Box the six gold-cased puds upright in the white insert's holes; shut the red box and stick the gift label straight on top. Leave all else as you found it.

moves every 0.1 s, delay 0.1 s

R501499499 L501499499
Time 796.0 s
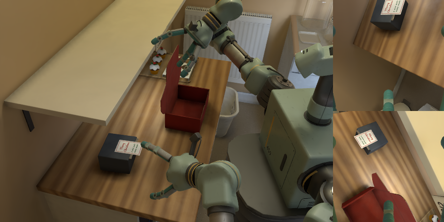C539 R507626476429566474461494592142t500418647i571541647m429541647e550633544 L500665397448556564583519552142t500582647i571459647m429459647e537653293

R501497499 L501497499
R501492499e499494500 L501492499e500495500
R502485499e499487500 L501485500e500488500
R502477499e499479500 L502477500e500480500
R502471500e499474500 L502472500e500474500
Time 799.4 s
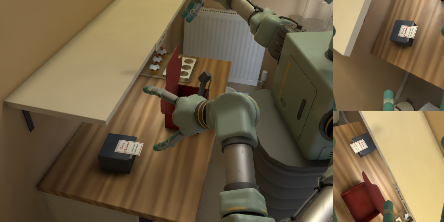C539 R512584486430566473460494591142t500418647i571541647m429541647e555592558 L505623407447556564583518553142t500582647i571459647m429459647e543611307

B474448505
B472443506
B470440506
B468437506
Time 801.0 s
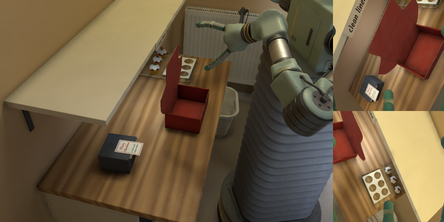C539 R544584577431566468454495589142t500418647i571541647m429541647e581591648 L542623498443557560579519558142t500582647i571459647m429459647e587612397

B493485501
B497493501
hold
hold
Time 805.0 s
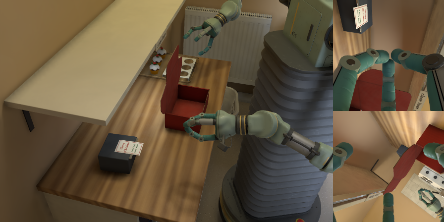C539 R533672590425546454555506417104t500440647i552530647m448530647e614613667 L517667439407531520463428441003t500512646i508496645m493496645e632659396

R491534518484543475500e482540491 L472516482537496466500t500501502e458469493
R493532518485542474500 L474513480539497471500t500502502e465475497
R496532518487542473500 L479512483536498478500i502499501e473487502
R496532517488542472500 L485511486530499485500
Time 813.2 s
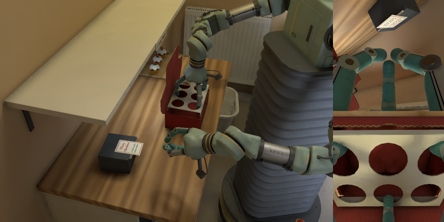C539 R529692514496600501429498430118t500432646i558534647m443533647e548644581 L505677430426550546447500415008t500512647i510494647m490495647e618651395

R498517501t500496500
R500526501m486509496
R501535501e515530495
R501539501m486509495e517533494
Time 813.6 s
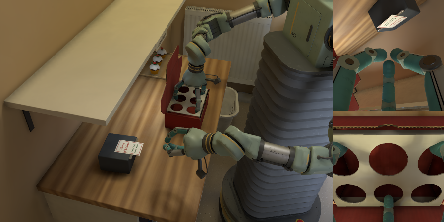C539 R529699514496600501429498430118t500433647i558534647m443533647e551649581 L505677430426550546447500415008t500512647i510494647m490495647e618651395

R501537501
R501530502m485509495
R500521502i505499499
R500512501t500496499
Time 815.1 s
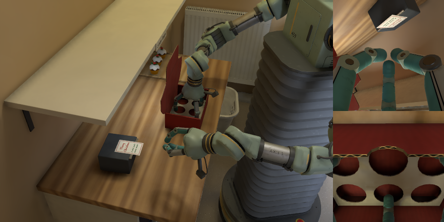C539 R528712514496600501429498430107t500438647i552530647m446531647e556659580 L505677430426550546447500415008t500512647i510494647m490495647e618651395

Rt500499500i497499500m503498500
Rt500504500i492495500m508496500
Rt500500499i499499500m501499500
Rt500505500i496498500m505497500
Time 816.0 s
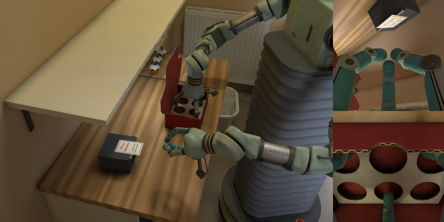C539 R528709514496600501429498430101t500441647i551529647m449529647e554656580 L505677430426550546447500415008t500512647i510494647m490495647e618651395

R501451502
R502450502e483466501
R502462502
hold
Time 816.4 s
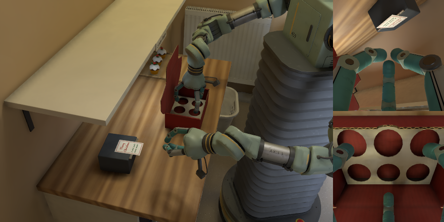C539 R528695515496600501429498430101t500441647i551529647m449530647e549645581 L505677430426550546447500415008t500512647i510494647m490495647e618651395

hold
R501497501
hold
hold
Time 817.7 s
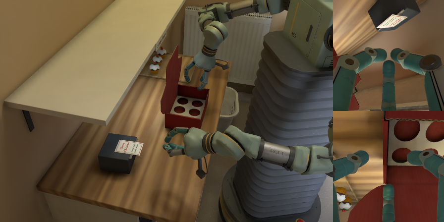C539 R536689544472596505435484426057t500464647i532518647m468519647e556644613 L505677431427550546447500415008t500512647i510494647m490495647e618651395

R492502565503497513500t500505499i491495498m509495498
R475504560503497511500t500502499i498499499m502499499
R463506554503498510500t500500501i502501501m499501501
R454507550502498509500t500498501i504502501m497502501
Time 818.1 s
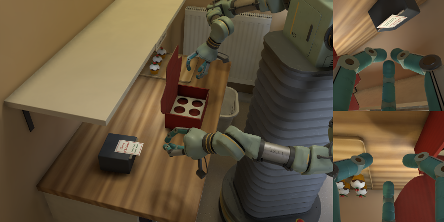C539 R532690564458591507440478423046t500467646i526515646m473515645e568647631 L505677431426550546447500415008t500512647i510494647m490495647e618651395

R450507547502499508500
R449507547502498508500
R450507546502498507500
R450507547502498508500
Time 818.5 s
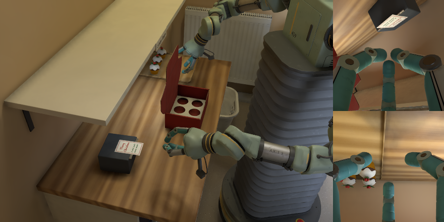C539 R516693579450586508443474422052t500466647i529517647m471517646e576646639 L505677431427550546447500415008t500512647i510494647m490495647e618651395

R452507546502498508500
R459505540501498507500
R469504532501499505500
R481502519
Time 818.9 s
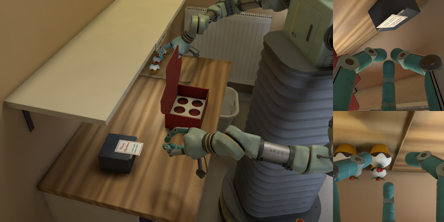C539 R500696593444582508447472420052t500466647i529517647m471517646e579645643 L505677431426550546447500415008t500512647i510494647m490495647e618651395

R491500509500500502500
hold
hold
hold
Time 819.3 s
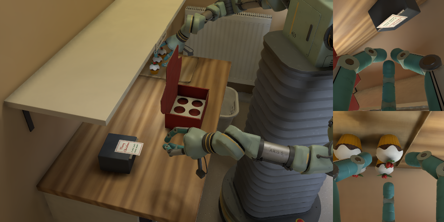C539 R496696597442581508447470420052t500466647i529517647m471517646e580645643 L505677431426550546447500415008t500512647i510494647m490495647e618651395

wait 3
R502499499
hold
hold
R501499500
hold
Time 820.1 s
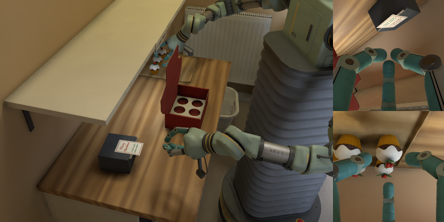C539 R497696597442581508447470420052t500466647i529517647m471517646e580645643 L505677431426550546447500415008t500512647i510494647m490495647e618651395

hold
R494507501500500497500t500494500i505503500m495503500
R487516502499500494500
R481523502499500491500
R479525503498500491500m498501500
R483521502499500492500
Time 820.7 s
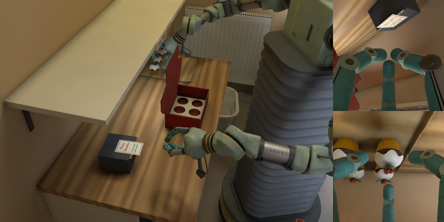C539 R492702597447585508446473420063t500460647i534520647m466520647e576647638 L505677431426550546447500415008t500512647i510494647m490495647e618651395

R487516502499500494500
R493509501
hold
hold
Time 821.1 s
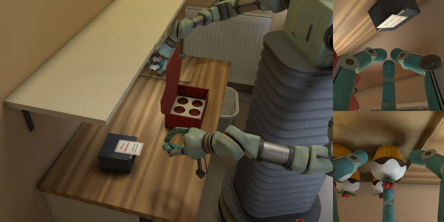C539 R488707597453588507444476421064t500460647i534520647m466520647e573648635 L505677431427550546447500415008t500512647i510494647m490495647e618651395

R501499501500500500500
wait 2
Rt500506500i496497500m504497500
hold
Rt500506500i496497500m504498500
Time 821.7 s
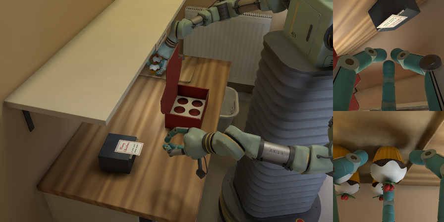C539 R488708598453588507444476421059t500463647i533519647m467519647e573648635 L505677431427550546447500415008t500512647i510494647m490495647e618651395

Rt500506500i495498500m504498500
Rt500506500i495498500m504498500
Rt500506500i495498500m504498500
Rt500501500i496497500m504498500
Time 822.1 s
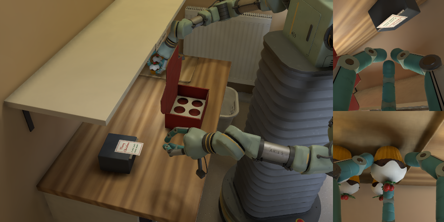C539 R488708598453588507444476421047t500470647i527516647m472516647e573648635 L505677431426550546447500415008t500512647i510494647m490495647e618651395

Ri496497500m499500500
Rt500504499i497498499m504497499
Rt500509497i493497497m508495497
R503496500
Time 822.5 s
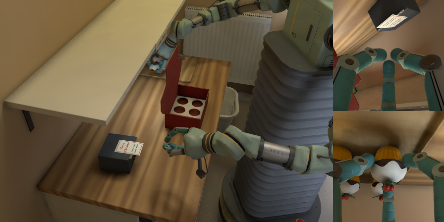C539 R488708598453588507444476421045t500471647i525515647m472516647e573648635 L505677431426550546447500415008t500512647i510494647m490495647e618651395

R506490499500499501500i494496498
R520487495500498501500t500506498
R540487490500495502500
R558489483500493502500
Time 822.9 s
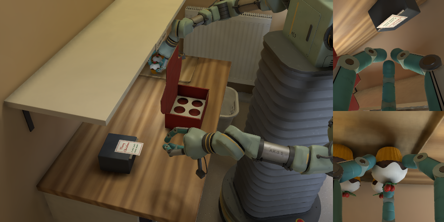C539 R491705597453588506445476420041t500473646i524515646m474515646e575647638 L505677431427550546447500415008t500512647i510494647m490495647e618651395

R568489479500491502500
R567487472500490501500
R562483464500489500500
R555478456500488500500
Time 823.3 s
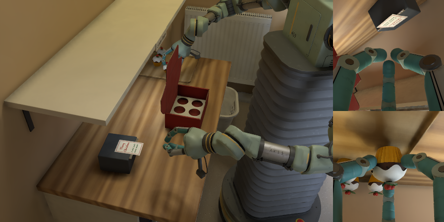C539 R511702590450587502454475415040t500473646i524514646m475515646e583645645 L505677431426550546447500415008t500512647i510494647m490495647e618651395

R548474450500487500500
R544472447500487499500
R542471446500487499500
R536471443500487499500
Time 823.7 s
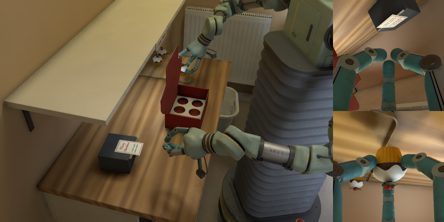C539 R527694574451587495466475409040t500474646i524514646m475515646e579647642 L505677431427550546447500415008t500512647i510494647m490495647e618651395

R529474439500486499500
R514479436500486499500
R497486433500486499500
R483492433500486499500
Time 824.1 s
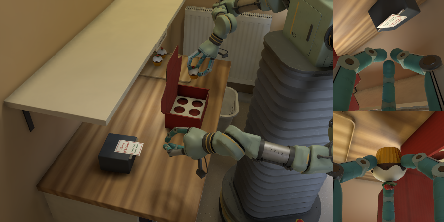C539 R536686554453587487480476405039t500474646i524514646m475515646e567648627 L505677431426550546447500415008t500512647i510494647m490495647e618651395

R474496433500486499500
R470498434500486499500t500504499i494497498m505497499
R468499435500487500500
R468499435500487500500
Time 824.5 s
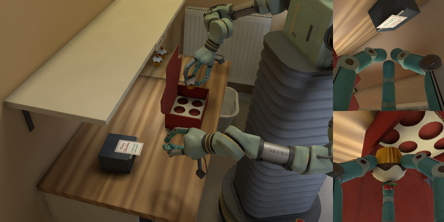C539 R527685531457588481495476403039t500474646i524514646m475514646e557650608 L505677430427550546447500415008t500512647i510494647m490495647e618651395

R468499435500487500500
R470504440500488500500
R474515448500490500500
R481529463499492500500
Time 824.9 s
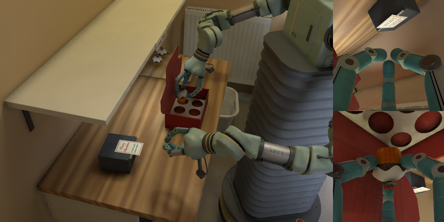C539 R517686510461589476508477403039t500474646i524514646m475514646e552651590 L505677430426550546447500415008t500512647i510494647m490495647e618651395

R490542479
R496545493499498501500
R500540500
R501530502e512520497
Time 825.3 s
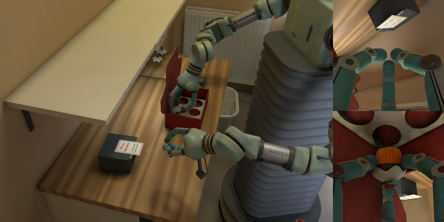C539 R513699502462589473513477404039t500474646i524514646m475514646e556658585 L505677430427550546447500415008t500512647i510494647m490495647e618651395

R502521502
R502514501
R501507501
hold
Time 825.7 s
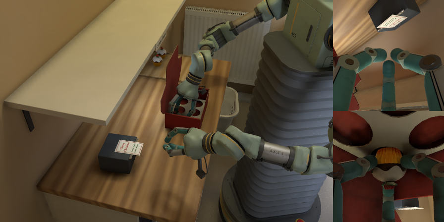C539 R513706502462588473514476404039t500474646i524514646m475514646e558662585 L505677430426550546447500415008t500512647i510494647m490495647e618651395

Ri494498498m506498498
hold
hold
hold
hold
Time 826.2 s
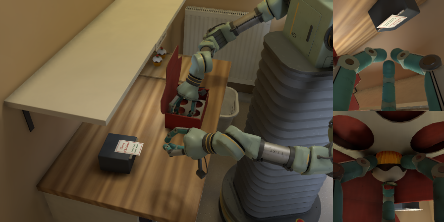C539 R513707502461588473513476404039t500474646i523514646m475514646e559662585 L505677430426550546447500415008t500512647i510494647m490495647e618651395

Rt500502499i497498499m503499499
Rt500501500i500500501m500500501
Rt500498500i501501500m499501500
Rt500497500i502502500m498501500
Rt500496500i503502500m497502500
Rt500496500i504502500m496502500
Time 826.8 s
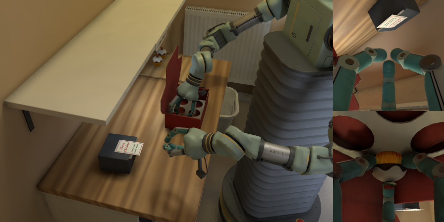C539 R513707502461588473513476404044t500471646i525516646m473516646e559662585 L505677430426550546447500415008t500512647i510494647m490495647e618651395

Rt500496500m498501500
Rm500500499
Rt500497501m501500500
hold
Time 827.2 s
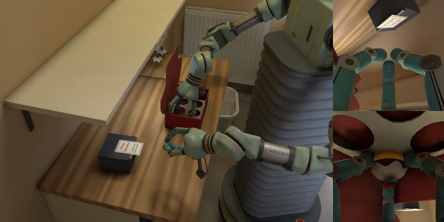C539 R513707502461588473513476404048t500469646i527517646m472516646e559662585 L505677430426550546447500415008t500512647i510494647m490495647e618651395

R501494501i502501500
R501485501i501500500
R502470503t500498500
R505455505500501500500t500501500i499500500
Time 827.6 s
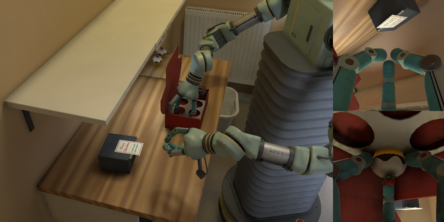C539 R513704503461588473513476404050t500467647i529517646m472517646e558661585 L505677430427550546447500415008t500512647i510494647m490495647e618651395

R512453516500505501500t500500499m499500500
R521463534500511502500i500500501
R529478551500517503500t500499500i501500500
R532488563499520503500
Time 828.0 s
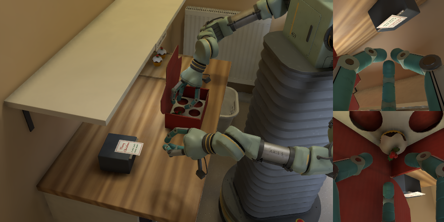C539 R518691511458588477505477403051t500467646i529517647m471517646e555656592 L505677430427550546447500415008t500512647i510494647m490495647e618651395

R533493567499521503500
R533495568499521503500
R533496568500521503500
R533497567500521503500e520497546
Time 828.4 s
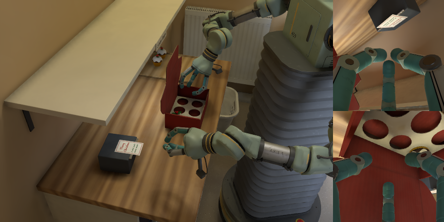C539 R528689533450585486483475405051t500466646i529517646m471517646e560655609 L505677431426550546447500415008t500512647i510494647m490495647e618651395

R529499569500521503500e524496548
R521501570500521503500e528496550
R507502571500519503500
R491504570500516502500
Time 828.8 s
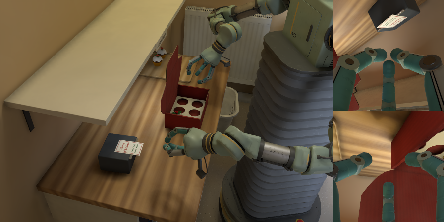C539 R535689555445584498463474411051t500466646i529517646m471517646e568653625 L505677430426550546447500415008t500512647i510494647m490495647e618651395

R477506568500513502500
R467507565500511502500
R462506563500509502500
R460506562500509502500
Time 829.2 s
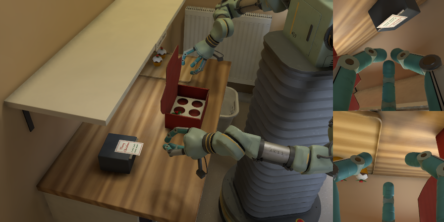C539 R526692577444583506451473417051t500466646i529517646m471517646e579648640 L505677431426550546447500415008t500512647i510494647m490495647e618651395

R459505562500509502500
R459506561500509502500
R459506561500508502500
R459506561499508502500
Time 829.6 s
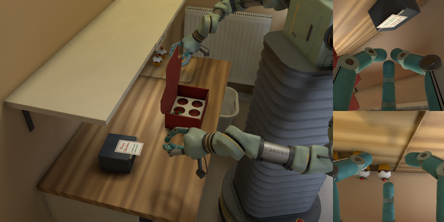C539 R512694597444582511444472422051t500466646i529517646m471517646e585642648 L505677431426550546447500415008t500512647i510494647m490495647e618651395

R463505556499508502500
R469504547500507501500
R479502532500505501500
R489500518
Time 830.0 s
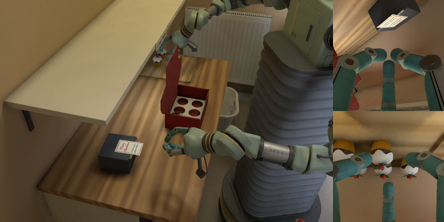C539 R500696613444581515438471427051t500466646i529517646m471517646e586640650 L505677431426550546447500415008t500512647i510494647m490495647e618651395

hold
hold
hold
R494507502499500497500t500495500i504502500m496503500
R487516504498500494500t500494500i505503500m494503500
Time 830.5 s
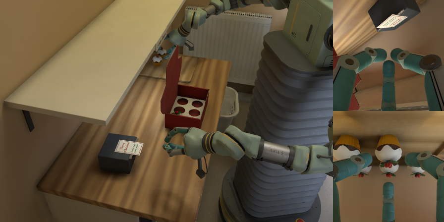C539 R499696615443581516438470428052t500466646i529517646m471517646e586640650 L505677431426550546447500415008t500512647i510494647m490495647e618651395

R481524505498500492500
R480525505498500491500
R483522505498500492500
R488516504498500494500i501500500
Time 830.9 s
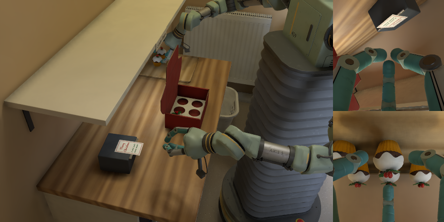C539 R494704616451586514435475428063t500460646i534520646m465520646e581643645 L505677431427550546447500415008t500512647i510494647m490495647e618651395

R493509503
hold
hold
hold
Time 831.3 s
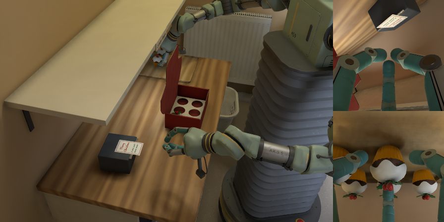C539 R491708617454588513434476429064t500460646i535520646m465520646e579644643 L505677431426550546447500415008t500512647i510494647m490495647e618651395

hold
Rt500505500i496498500m504498500
hold
Rt500505500i496498500m504498500
Rt500505500i496498500m504498500
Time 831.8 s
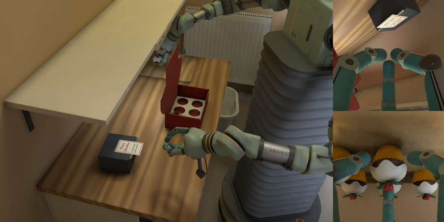C539 R491708617454588513434476429055t500465646i531518646m469518646e579644643 L505677431427550546447500415008t500512647i510494647m490495647e618651395

Rt500505500i496498500m504498500
Rt500505500i496498500m504498500
Rt500505500i496498500m504498500
Rt500499500i496498500m501500500
Rt500502499i498498499m502498499
